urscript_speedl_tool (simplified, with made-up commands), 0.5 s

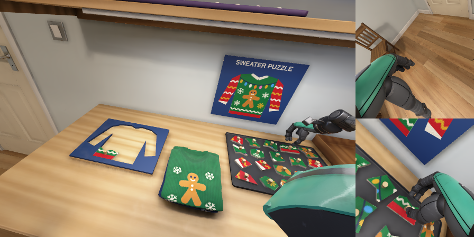R 583 435 524, 0 100 0, 1 0 100, 22, tips 15 29 125, 24 65 126, 7 65 125, -10 40 66, -22 39 59. L -563 328 -186, 0 100 1, 85 0 -53, 96, tips 15 12 123, 21 -106 124, 4 -106 125, -13 -107 122, -28 -104 102. Base. Head -34 27. Camera 494, 5 56 83, 100 -8 0

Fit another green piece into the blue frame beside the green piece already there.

right: speedl(in_tool([-0.017, -0.008, 0.043, 0.00, 0.00, 0.00]), a=5)
right: rq_move(199)
right: set_thumb([0.000, 0.003, 0.000])
right: set_index([0.000, -0.004, 0.000])
right: set_middle([0.000, -0.004, 0.000])
right: set_ring([0.000, 0.000, 0.000])
right: set_little([0.000, 0.000, 0.000])
left: speedl(in_tool([0.000, 0.000, 0.000, 0.00, 0.00, 0.00]), a=5)
left: rq_move(0)
left: set_thumb([0.000, 0.000, 0.000])
left: set_index([0.000, 0.000, 0.000])
left: set_middle([0.000, 0.000, 0.000])
left: set_ring([0.000, 0.000, 0.000])
left: set_little([0.000, 0.000, 0.000])
set_base([0.000, 0.000, 0.000])
set_head([0.00, 0.00])
